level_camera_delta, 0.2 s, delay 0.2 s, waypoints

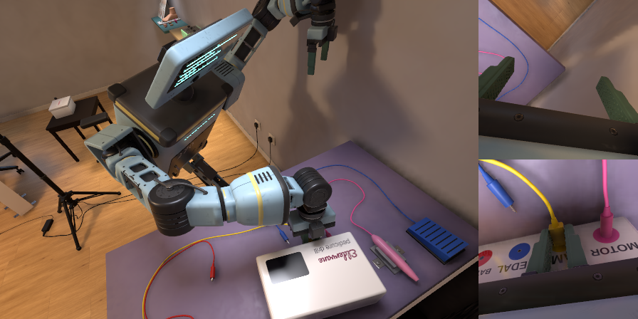R 116 636 299, 4 99 -17, 98 0 21, 18. L 223 343 785, 0 100 0, 55 0 83, 110. Base. Camera 681, -9 69 72, 99 13 0

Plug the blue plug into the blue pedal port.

R499496501499501500520 L500500500 B500500500
